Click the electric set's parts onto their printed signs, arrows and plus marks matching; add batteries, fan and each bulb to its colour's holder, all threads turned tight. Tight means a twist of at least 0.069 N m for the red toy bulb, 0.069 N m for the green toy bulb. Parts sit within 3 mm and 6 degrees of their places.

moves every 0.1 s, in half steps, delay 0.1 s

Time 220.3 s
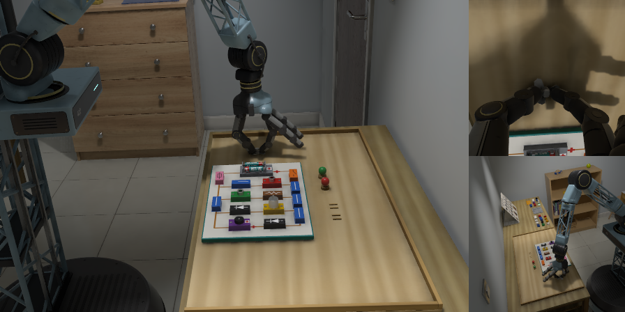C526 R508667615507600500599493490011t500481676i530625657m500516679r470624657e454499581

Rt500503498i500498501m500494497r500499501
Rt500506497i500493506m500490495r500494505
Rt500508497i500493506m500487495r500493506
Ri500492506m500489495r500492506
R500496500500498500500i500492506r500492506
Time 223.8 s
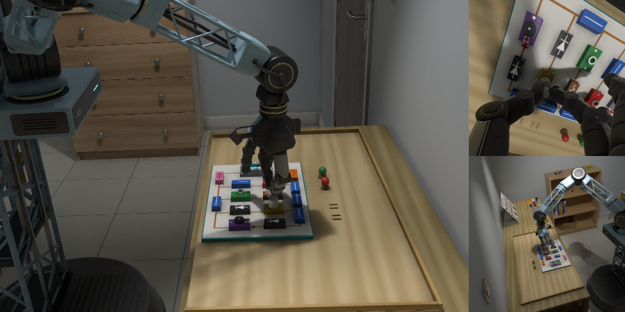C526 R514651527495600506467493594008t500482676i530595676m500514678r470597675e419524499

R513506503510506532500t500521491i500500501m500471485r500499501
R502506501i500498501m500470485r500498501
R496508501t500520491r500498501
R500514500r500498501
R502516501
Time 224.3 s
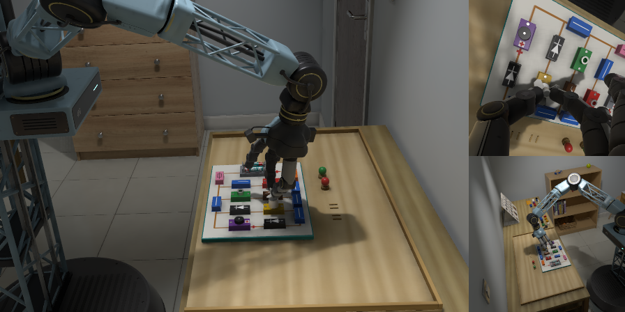C526 R515653527478597512472482594007t500483675i530595676m500514678r470596676e429533500

R500514502
R500516502
R500518500
R500528500
R500534500e506522492
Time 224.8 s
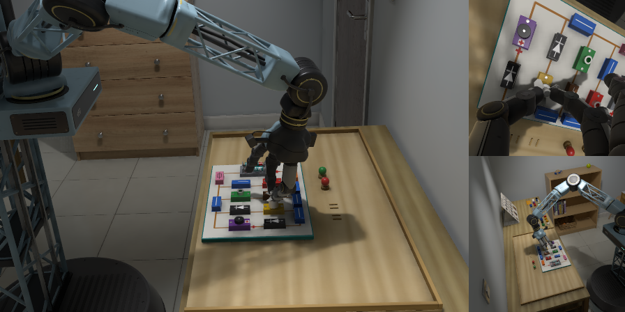C526 R516655528478597512472482594007t500483675i530595676m500514677r470595676e431534500

hold
R500532502
R500532502
hold
R500528502t500513495m500477491
R500514502t500504499m500493498
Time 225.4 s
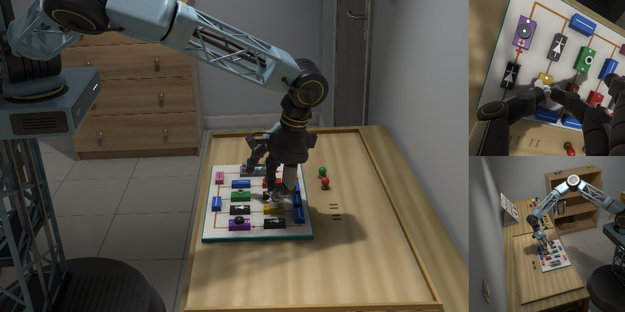C526 R516655527477597512472482594007t500484674i530595676m500515677r470595676e431536500

R500502502t500499500m500499500
R500498502m500501500
R500498502t500499500
R500498502
R500496502t500497500m500503500
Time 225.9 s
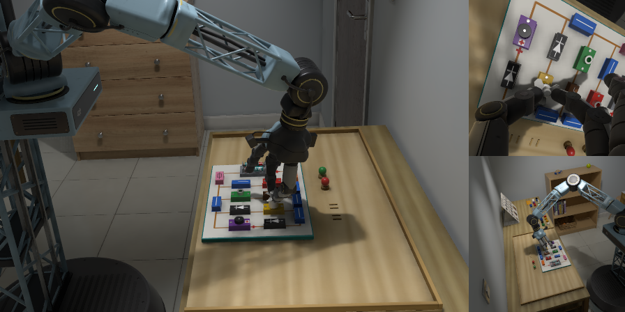C526 R516655527478597512472482594011t500482675i530595676m500516677r470595676e430534500

R500488500t500492500i500511494m500507500r500511494
R500480500t500488500i500517491m500510501r500517491
R498478499t500491501i500517490r500520488
R498482500i500515490r500516489
R500490500t500499500i500513490m500502500r500512491
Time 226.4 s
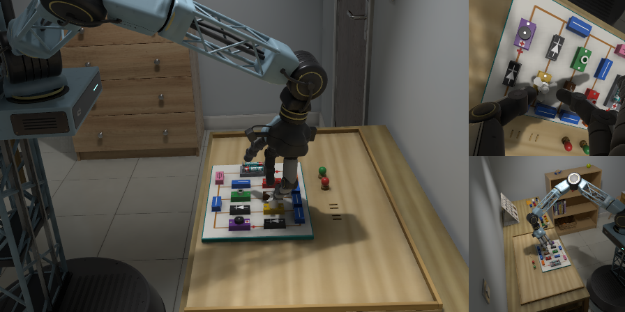C526 R516651527478597511472483594031t500471676i530612667m500526678r470613666e429532501

Ri500510492r500508493
Ri500506495m500501500r500505496
Rr500503497
R503498503
R511484512500506498500i500501499
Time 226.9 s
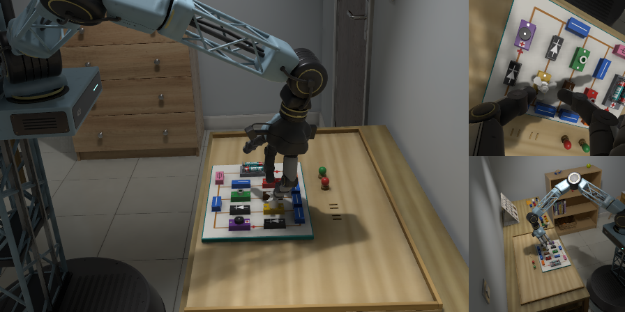C526 R516650528478597512472482594033t500471675i530624658m500527678r470624658e429531501

R527474524497516497500e507488513
R551478545494532493500e523486525
R572490564491546490500e539484540
R583496574488554486500
R586500577486560485500
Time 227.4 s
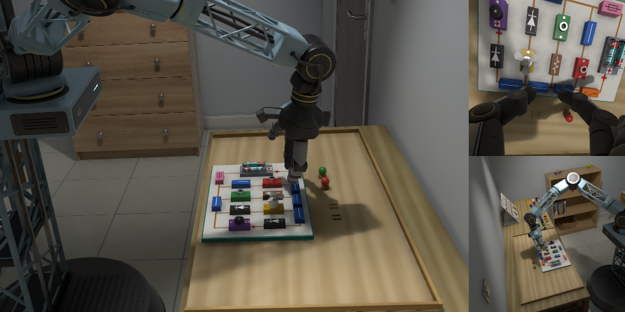C526 R530646541488599511503489599033t500471675i530625657m500527678r470624657e437527510

R586510577484562487500
R580522572485558489500
R562538557487546491500e559506563
R543550539490534492500
R523550519493522496500
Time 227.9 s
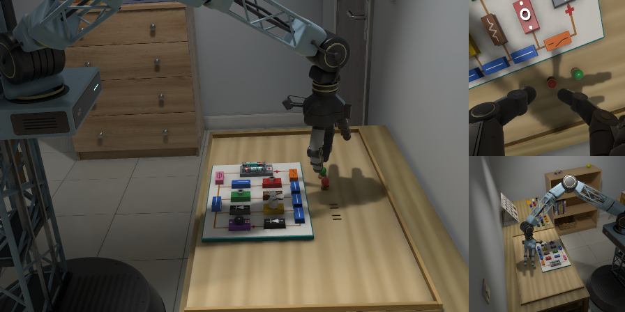C526 R548652557499600502545498589033t500471675i530625657m500527678r470625657e450525526

R508542508495510497500
R500522500498504499500
hold
hold
R498504500
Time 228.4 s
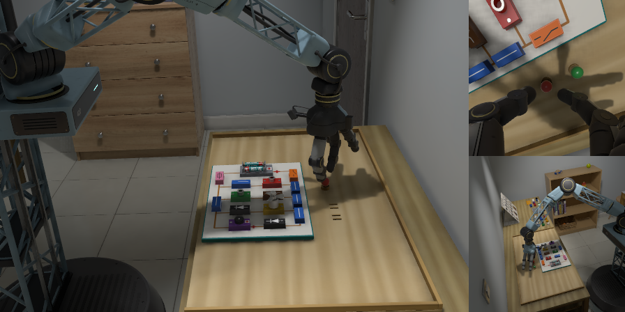C526 R550659558500600500553500585033t500471675i530625657m500527678r470625657e456528530

R498518500t500503500m500497500
R500532500t500504500m500496500
R500534500m500496500
R500526500t500504500m500496500
R500512500t500504500m500496500
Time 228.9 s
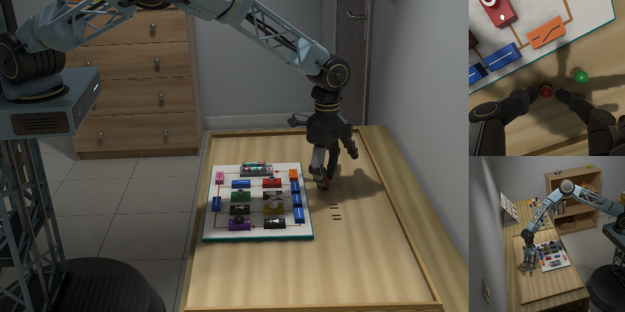C526 R550665558500600500552500585026t500474675i530625657m500523678r470625657e457531530

Rt500504500m500496500
Rt500504500m500496500
Rt500504500m500496500
Rt500501500m500498499
Rt500503499i500496503m500493497r500496503
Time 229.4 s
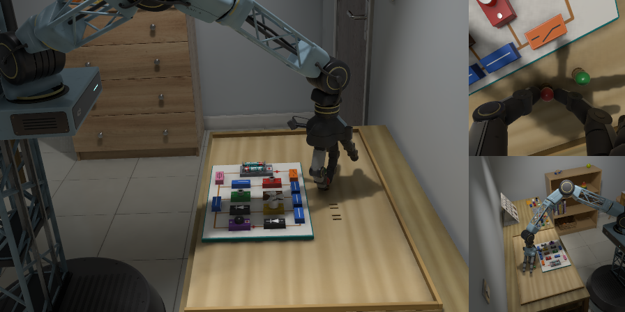C526 R550666558500600500552500585018t500479676i530625657m500520678r470625657e458532530

Rt500505498i500493506m500489496r500493506
Rt500506497i500492506m500489496r500492506
R500496500t500507497i500492506m500489496r500492506
R498476500i500492506r500492506
R490452501t500507498i500492505r500492505e478472493
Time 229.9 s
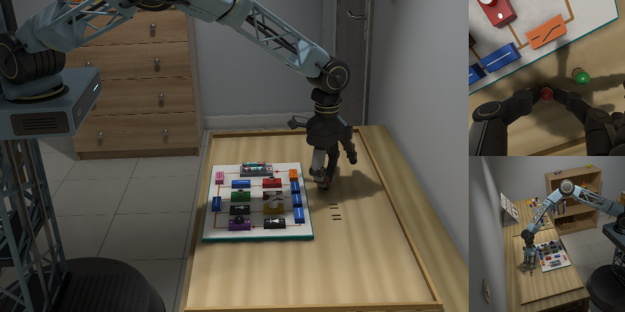C526 R550665558500600500552500585016t500479675i530615664m500518677r470615664e458531530

R461436502i500492505r500492505
R429438504i500492505r500492505
R401458507i500493504r500492505
R388482508i500493504r500492504e433432486
R394498504i500493504r500492504
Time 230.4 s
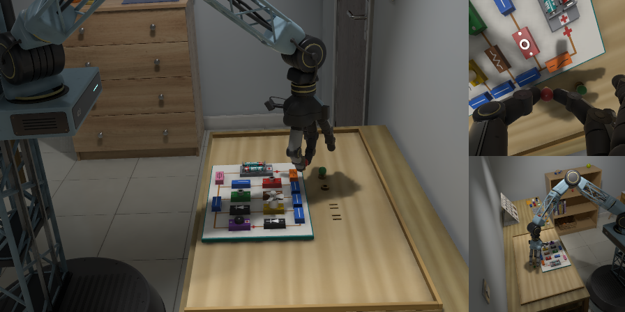C526 R533652559501600499552500585016t500479675i530603672m500518677r470603672e446516529

R410504504502500501500i500494503r500493503
R439516505i500494503
R466524503
R486518502
hold
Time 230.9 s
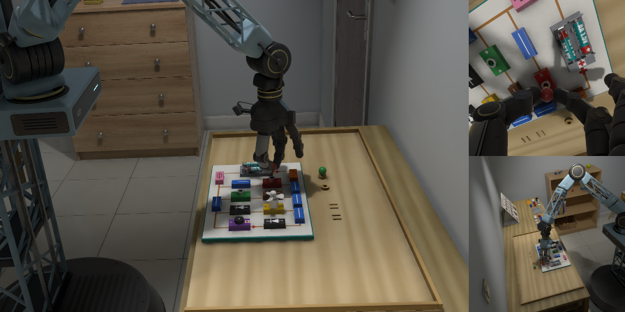C526 R516655560501600500552499585016t500479675i530595676m500518677r470595676e436507528

hold
hold
R502502500
R502504500
R500506498
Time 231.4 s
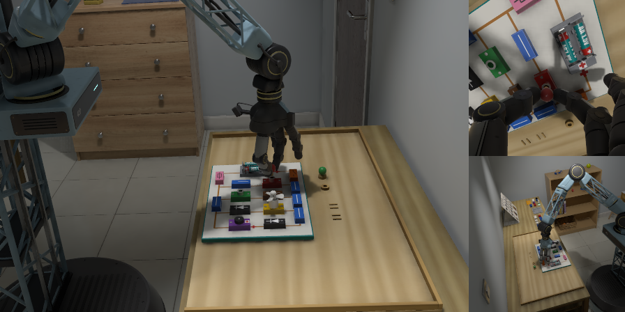C526 R516656560501600500552500585016t500479675i530595676m500518677r470595676e437507527

R500506500
R500506500
R500508500
hold
R498502500
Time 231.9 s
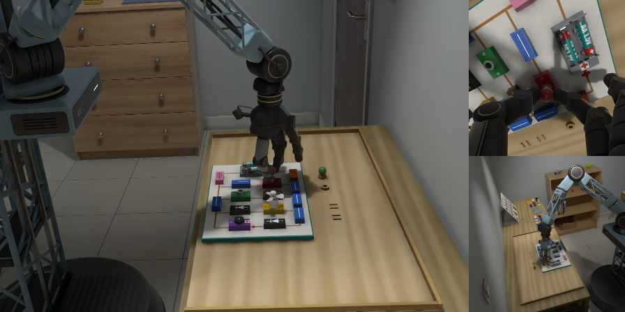C526 R516657560501600500552500585016t500479675i530595676m500518677r470595676e438508527

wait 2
Rt500504499m500495499
Rt500499500m500499500
Rm500501500
Rt500499500
Rt500499500m500501500
Rt500498500i500502499m500501500r500502499
Rt500495500i500504498m500505500r500504498
Rt500494500i500515492m500507500r500514493
Ri500520488r500521488
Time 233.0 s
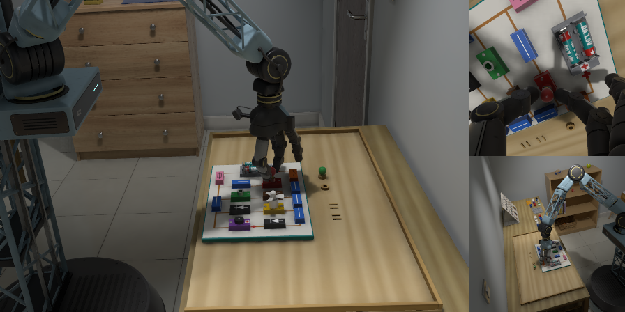C526 R516658560501600500552500585025t500475676i530597675m500523678r470598674e438508527

Rt500497500i500519488r500519488
Ri500515489r500513491
Ri500509493r500509493
Ri500506495r500506495
hold
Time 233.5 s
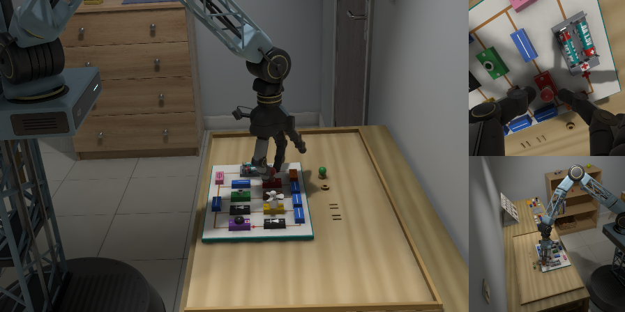C526 R516658560501600500552500585033t500471676i530622659m500527678r470622660e438508527

Rr500502498
R500498500i500501499
R500490500
R500478500
R500470500
R500468500
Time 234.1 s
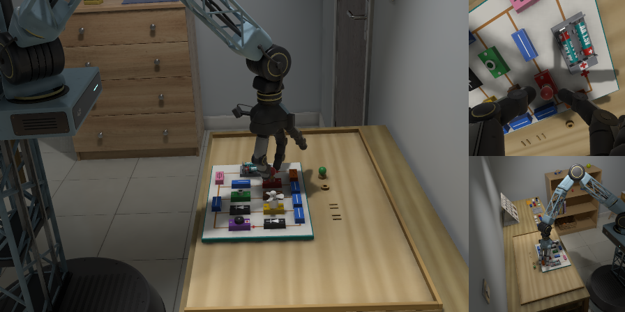C526 R516655560501600500552499585033t500471676i530624657m500527678r470624657e437507527

R504468501500496500500e484490496
R512464505500488500500e488494493
R534466512500472500500e505508495
R564474525500454500500e530532495
R586488532500438500500e550556494
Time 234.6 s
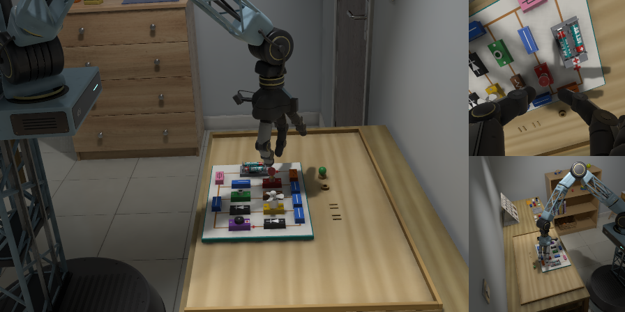C526 R519646561501600500543499590033t500471676i530624657m500527678r470624657e434505527

R596496536500428500500e561568495
R594508536498426500500e565576498
R589524535498428499500
R573542529500436498500
R551552520500448498500
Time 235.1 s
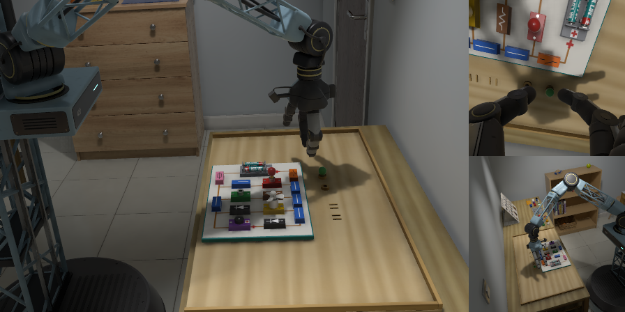C526 R545648571500600500475500597033t500471676i530624657m500527678r470624657e453528527

R527554510500464498500
R511546503500480498500
R502530500500492498500
hold
hold
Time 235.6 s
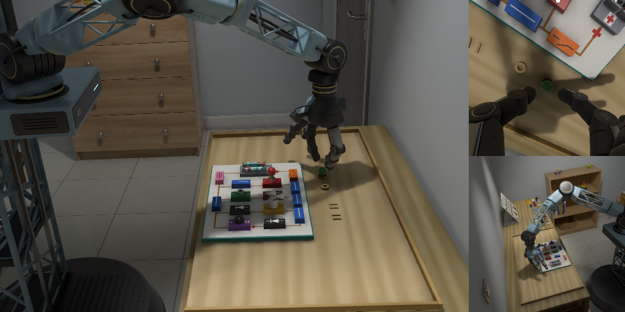C526 R550659573500600500452500588033t500471676i530624657m500527678r470624657e458536527

hold
R500500500
R500510500t500503500m500497500e500512494
R500526502t500505500m500495500
R500534502
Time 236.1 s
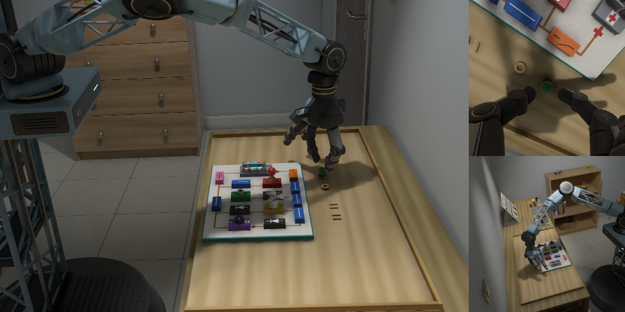C526 R550660573501600500453501588031t500472676i530624657m500526678r470624657e459538527

R500528502t500505500m500495500
R498518500t500505500m500495500
Rt500505500m500495500
R500502500t500505500m500495500
Rt500501499m500498499
